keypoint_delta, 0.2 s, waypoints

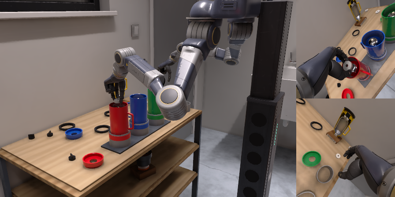R 94 422 1689, -3 100 -2, -93 -2 37, 56, tips 15 11 125, 24 82 126, 6 82 126, -10 40 66, -21 39 59. L -139 374 1143, 0 100 0, 54 0 -84, 31, tips 15 -23 124, 24 -68 125, 6 -69 125, -10 -43 56, -22 -42 51. Base. Camera 615, 0 31 95, 100 1 0

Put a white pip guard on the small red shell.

R437563530487501496512501512t500503499i500498499m500498499r500500500l500501500 L500500500492500512507501488t501486497i499506498m500507498r500500500l500500500 B500500500
